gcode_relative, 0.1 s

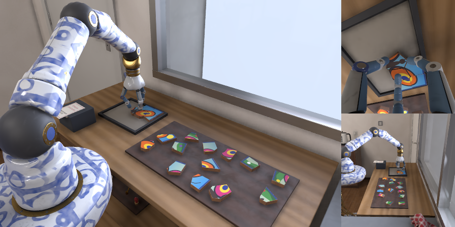R 569 268 42, 1 0 -100, 66 -75 1, 46, tips 0 -31 147, 27 15 147, -27 15 147. Base. Camera -54 -512 576, 64 58 -51, 67 -74 -2

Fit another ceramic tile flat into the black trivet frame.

G91 G1 X-1.9 Y-5.5 Z6.7 A0.0 B0.0 C0.0 S54.4
